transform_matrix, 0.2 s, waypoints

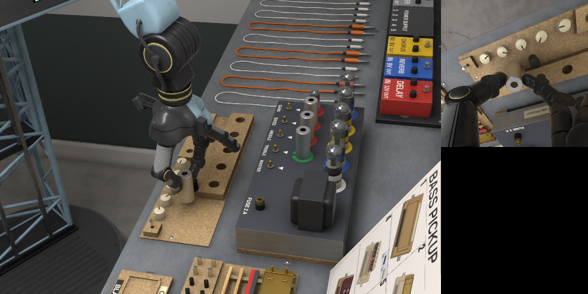R 686 99 63, 0 -1 -100, -15 99 0, 23, tips 0 -24 176, 30 119 162, 0 22 178, -30 120 161. Camera 1507 -495 867, -62 52 -59, 68 73 -7
matrix: -0.988 -0.155 -0.004 0.686 -0.155 0.988 -0.005 0.099 0.005 -0.005 -1.000 0.063; gripper: 0.023; thumb: 0.000 -0.024 0.176; index: 0.030 0.119 0.162; middle: 0.000 0.022 0.178; ring: -0.030 0.120 0.161

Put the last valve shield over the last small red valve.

matrix: -0.987 -0.163 -0.001 0.692 -0.163 0.987 -0.001 0.169 0.002 -0.001 -1.000 0.110; gripper: 0.008; thumb: 0.000 -0.016 0.173; index: 0.030 0.106 0.170; middle: 0.000 0.011 0.174; ring: -0.030 0.107 0.170
